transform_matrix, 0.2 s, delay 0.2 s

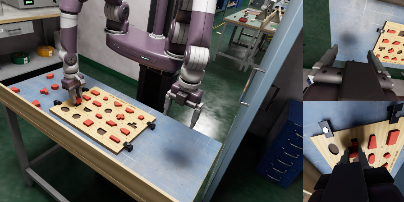R 372 -152 54, -9 7 -99, -100 -1 8, 29. L 372 381 235, 1 0 -100, 0 -100 0, 94. Base. Camera 953 564 682, -74 -38 -55, -54 83 15
right matrix: 0.008 -0.996 -0.085 0.372 -0.997 -0.014 0.071 -0.152 -0.072 0.085 -0.994 0.054; gripper: 0.029
left matrix: 1.000 0.000 0.007 0.372 0.000 -1.000 0.001 0.381 0.007 -0.001 -1.000 0.235; gripper: 0.094
base: 0.000 0.000 0.000

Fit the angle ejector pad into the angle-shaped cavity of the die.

right matrix: 0.008 -0.996 -0.086 0.370 -0.997 -0.014 0.070 -0.153 -0.071 0.085 -0.994 0.054; gripper: 0.000
left matrix: 1.000 0.000 0.007 0.372 0.000 -1.000 0.002 0.381 0.007 -0.002 -1.000 0.235
